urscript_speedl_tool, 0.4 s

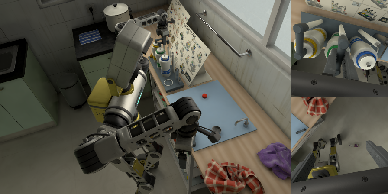R 55 679 368, 0 100 0, -26 0 -96, 110. L 23 910 1343, 0 100 0, 30 0 -95, 13. Base. Camera 1158, -9 74 67, 99 12 0

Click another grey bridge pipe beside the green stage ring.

speedl(in_tool([0.000, 0.000, 0.000, 0.00, 0.00, 0.00]), a=5) # right
rq_move(0) # right
speedl(in_tool([-0.001, 0.003, 0.019, 0.00, 0.00, 0.00]), a=5) # left
rq_move(254) # left
set_base([0.000, 0.000, 0.000])
